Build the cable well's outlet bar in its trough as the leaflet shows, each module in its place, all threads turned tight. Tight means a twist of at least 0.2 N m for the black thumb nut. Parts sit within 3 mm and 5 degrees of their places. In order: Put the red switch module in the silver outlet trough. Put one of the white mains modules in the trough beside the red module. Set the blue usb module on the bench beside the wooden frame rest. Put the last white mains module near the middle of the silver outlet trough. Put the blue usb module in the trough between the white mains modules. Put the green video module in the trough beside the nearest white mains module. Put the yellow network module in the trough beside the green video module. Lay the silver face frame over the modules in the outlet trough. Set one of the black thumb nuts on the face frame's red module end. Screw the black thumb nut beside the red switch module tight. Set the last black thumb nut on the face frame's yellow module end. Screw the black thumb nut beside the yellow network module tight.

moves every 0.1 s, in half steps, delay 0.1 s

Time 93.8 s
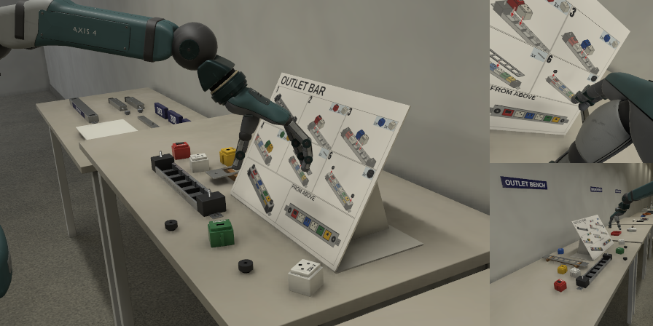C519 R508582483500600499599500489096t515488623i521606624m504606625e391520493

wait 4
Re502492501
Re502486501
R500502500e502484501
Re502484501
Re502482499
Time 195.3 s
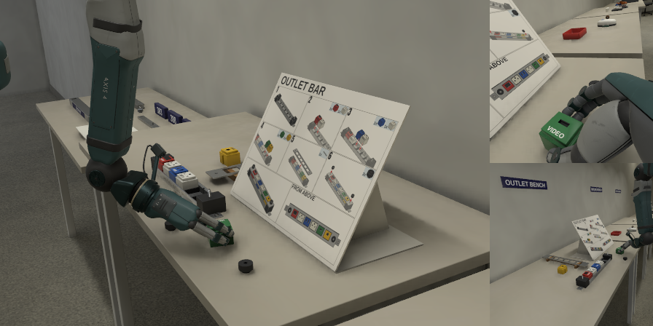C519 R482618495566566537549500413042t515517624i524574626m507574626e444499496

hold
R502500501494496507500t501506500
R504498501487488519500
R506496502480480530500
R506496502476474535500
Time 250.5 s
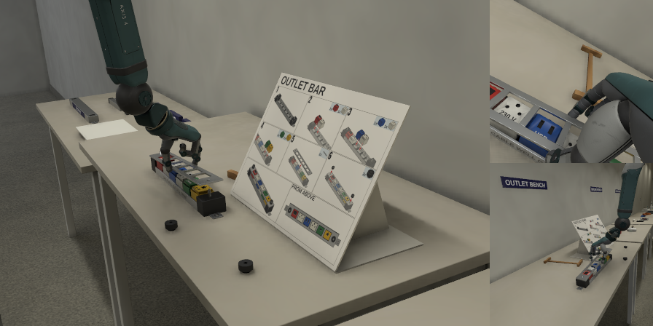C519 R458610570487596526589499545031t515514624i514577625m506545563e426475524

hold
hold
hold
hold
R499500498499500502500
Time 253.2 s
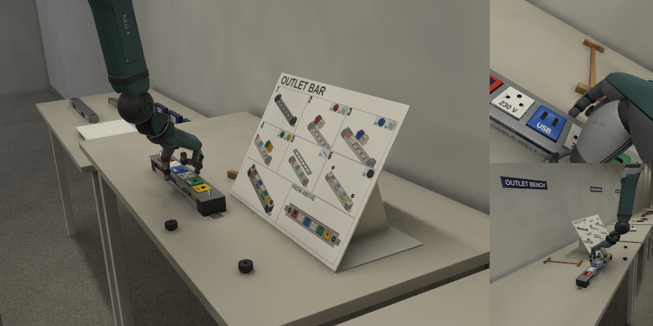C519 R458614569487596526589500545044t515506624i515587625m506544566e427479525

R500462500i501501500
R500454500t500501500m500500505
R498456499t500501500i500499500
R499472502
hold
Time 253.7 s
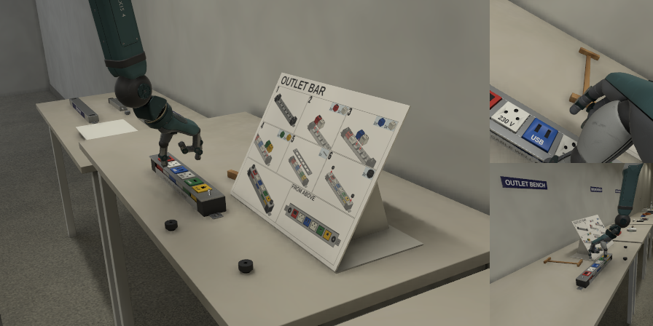C519 R458604569487596526589500545045t515506624i515588625m506543574e425470522

hold
R500500500
hold
Ri501501500m500500501
Rt500496501i502506501m499501512
Rt500490500i505510501m499513534
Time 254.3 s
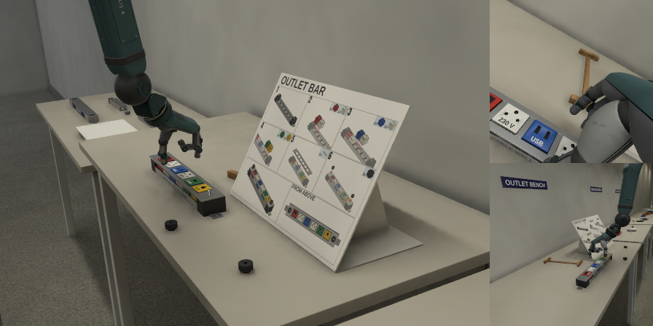C519 R458604569487596526589500545046t515505625i516589626m506543577e425470522

Rt500485499i506511500m499544548
Rt500486498i507512498m501558538
Rm501549517
Rm501527502
hold
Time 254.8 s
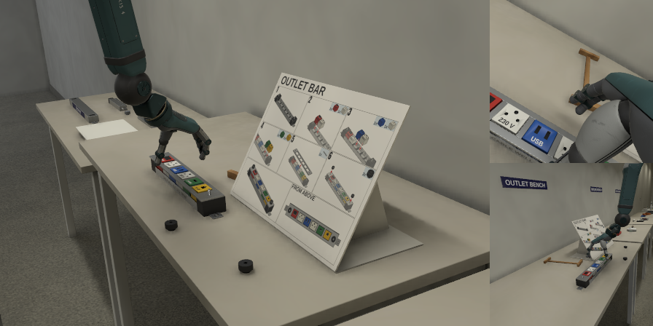C519 R458604569487596526589500545096t515488623i524605624m506603626e425470522

hold
R499496483498500499500t500511501i500485501m500489499
R497492462497500497500m500488500
R494488436493500496500t500515501i500487500m500488500
R494488415492498493500t500512500i500490500m500488500
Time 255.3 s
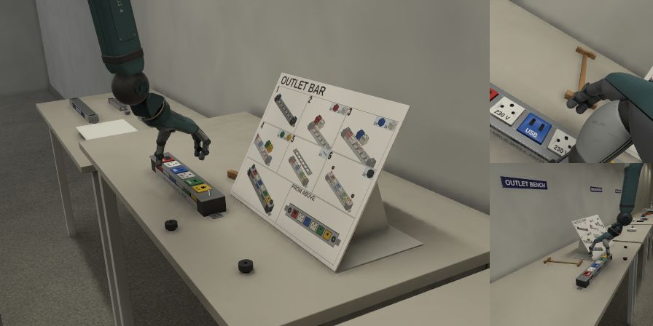C519 R457603560489597523589500545075t515501624i524590625m506593625e426467520

R492488398490500493500t500513500i500488500m500488500
R493490388488500492500t500513500i500488500m500488500
R494494384485502494500t500506500i500499500
R497500382485502494500t500510499i500496499m500495499
R501512384483502493500t500502500i500497500m500496500
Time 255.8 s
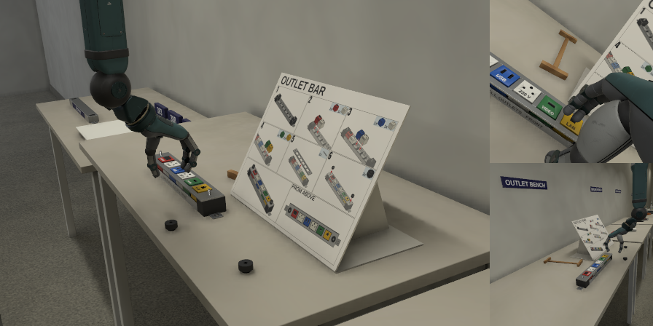C519 R455601530496599512590499544047t515517624i524578625m506579625e432462509

R503526388483502493500t500503500m500496500
R506540402485502496500t500510499i499495500m500494499
R507548419487502496500t502525495i499488498m500488497
R507546446490500497500t500504500i500497500m500497500
R505538470494500498500t499492501i501504500m500503501
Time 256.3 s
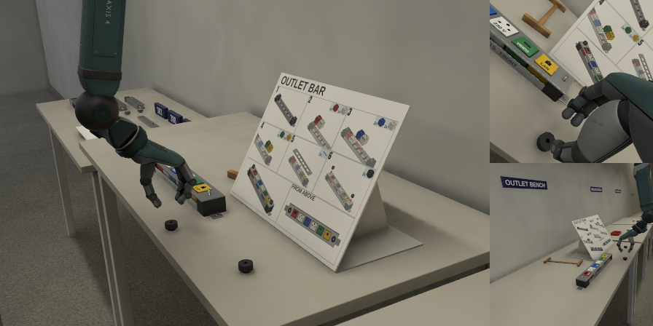C519 R457611511500600501590500543021t516533622i523568624m506569623e442471499

R504522487i501507501
R502508494
hold
hold
R498510508500498500500
R497520516500496500500
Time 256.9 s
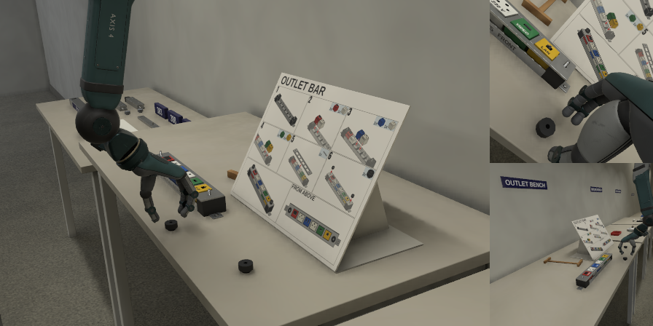C519 R457614509500600500590500543041t515519624i524575625m506575625e444474499

R497526518500494500500
R498526514
R497524510
R498520508500498500500
R498512506
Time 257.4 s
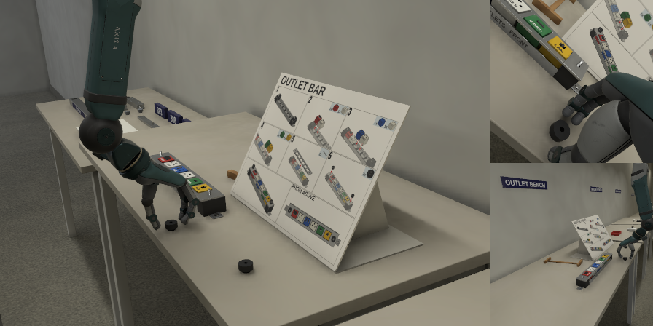C519 R456620512500600500589500546041t515519624i524575625m506575625e445481502

hold
hold
R500500500
Rt501506500i500494500m500495500
Rt501512500i500488500m500489500
Rm500489500
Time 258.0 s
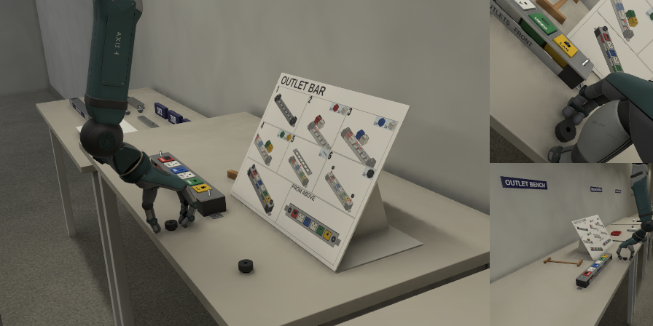C519 R456621513500600500588500547036t515521624i524572625m506572625e445481503

Rt501509498i499496499m500496499
Rt500502500i500497500m500497500
Rt500508498i499494499m500496499
Rt501519494i498487497m500489496
Rt503532487i497483494m499485493
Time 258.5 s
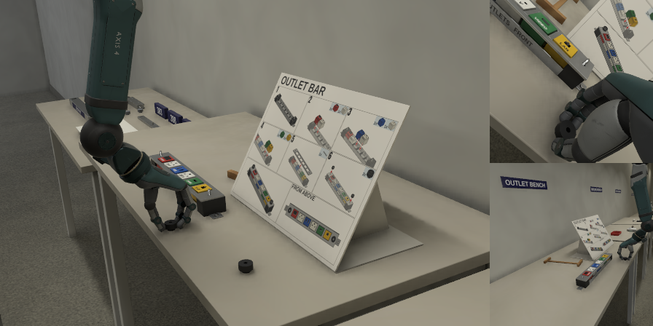C519 R456621513500600500588500547019t515530624i524563625m506564625e445481503

Rt503527489i498487495m500488494
Rt503524491m500488495
Rt502520493i499488496m500490496
Rt502518494i499490497m500491497
Rt502515495i499491497m500492497
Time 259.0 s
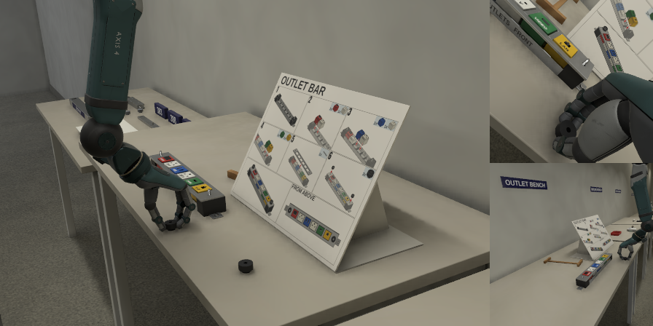C519 R456621513500600500588500547017t515531624i524563625m506563624e445481503

Rt501513496i498493498m500493498
Rt501511497m500494498
Rt501510497i498494498
Rm500495498
hold
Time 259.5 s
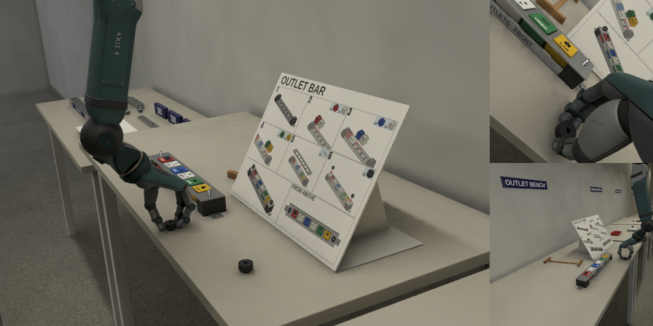C519 R456621513500600500588500547018t515530624i524563625m507564625e445481503

R500498500
R500492500t502512497m499494498
R499474502t502513496i499493498
R498458508500498500500t502514496
R490440528500492500500m500494498
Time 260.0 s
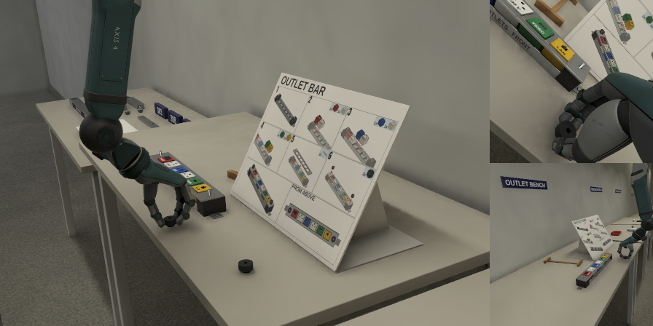C519 R456616514500600500588500547018t516530624i524563625m506563625e443476502

R480432553500484500500
R471438579500476500500
R464452596500472500500
R464464608500470500500
R469472614500472500500
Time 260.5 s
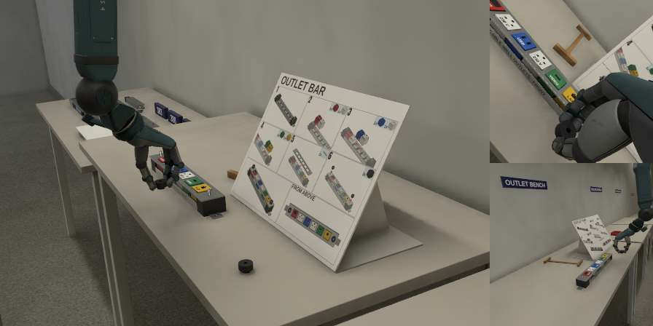C519 R449602533500600500577500564018t516530624i524563625m506563625e429462512

R474480617500474500500
R478488619502476501500t501513497
R484494620502478501500
R486498621500480500500
R487500621500482500500
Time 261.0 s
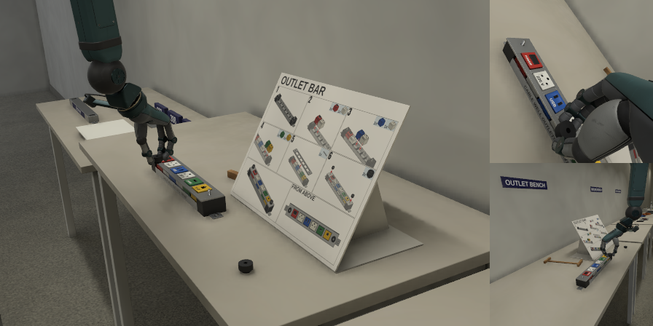C519 R445600563500600500561500579018t515530624i524563625m506563625e418461523

R488504619500484500500t501511497i499494499m500495498
R490506620502486501500t501510497
R491510618502486501500t501509497
R492514612500488500500t501508498i499495499m500496499
R494518600500490500500t501507498
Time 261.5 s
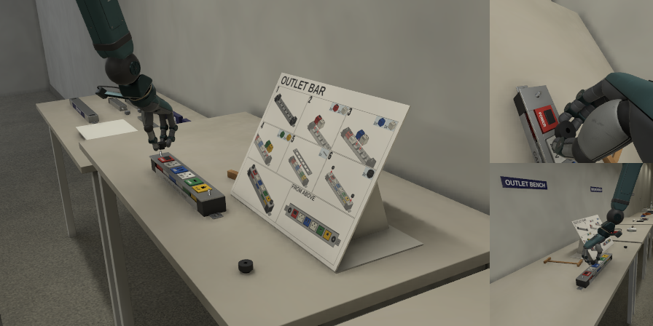C519 R443602596500600499550501587018t515530624i524563626m506563625e411471532

R495522574502492499500i499496499m500497499
R496524543
R497516518t500506499
R498506506
hold
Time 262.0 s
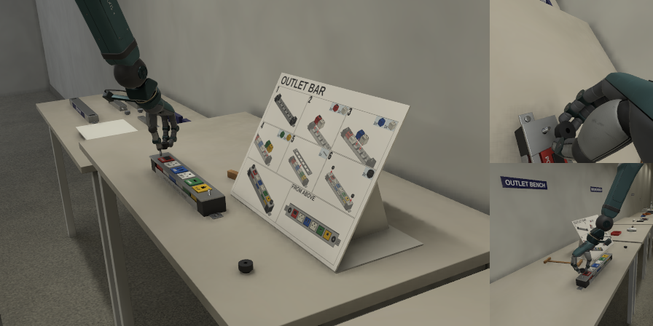C519 R442606604500600500547500588019t515529624i524563626m506563625e410479536

hold
Ri500497499m500498499
R496500501500498500500t501506498
R493502504t501505499
R490502505500498500500t501506498
R490502505500498500500t501508498i499496499m500497499
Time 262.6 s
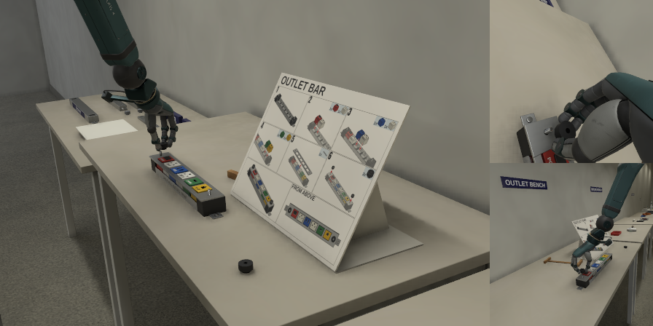C519 R441606605500600500546500589019t515529624i524563626m506564625e409479537

R488500505500498500500t501509498m500496499
R490500505500498500500t501510497i499495498
hold
R498502501
R498504499m500495498
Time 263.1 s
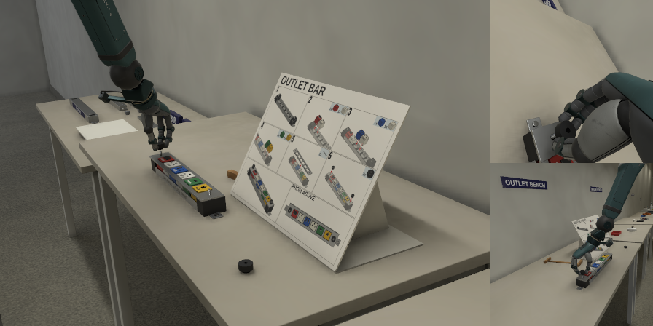C519 R439607606500600500545500589018t516530624i524563625m506564625e408479537

R500506500t501512497i499493498m500494497
R499506502
R500508500t501513497
R500508500m500494498
R500508500
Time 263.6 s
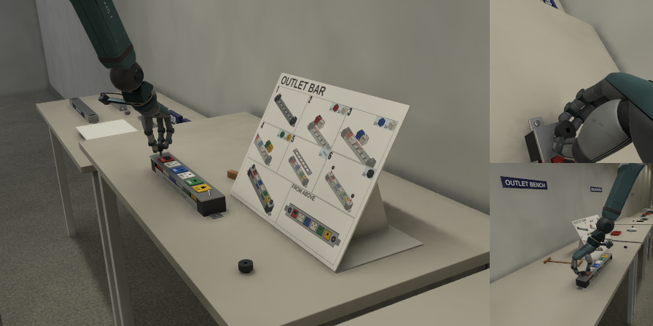C519 R439608606500600500545500589018t516530624i524563625m506563625e409481538

R500508500t501512496
R500508500t501511497m500494498
R500508500t501510497i499494498m500495498
hold
R499502498
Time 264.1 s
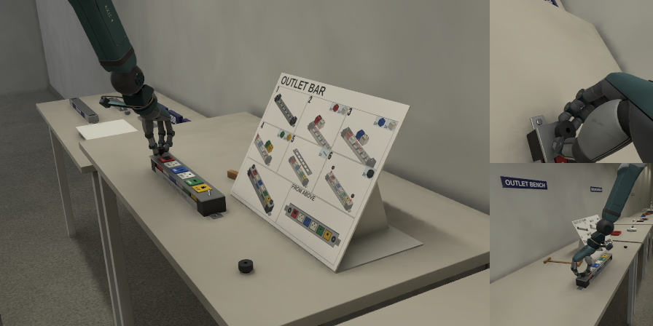C519 R439610606500600500545500589018t516530624i525563625m506563625e409482538

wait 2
Rt501508498i499495499m500495499
Rt500503500i500498500m500498500
Rt500499500i500501500m500501500
Rt500497500i500503500m500503500
Rt500495500i500505500m500505500
R500500500t500494500i499506500m500505500
Rm500504500
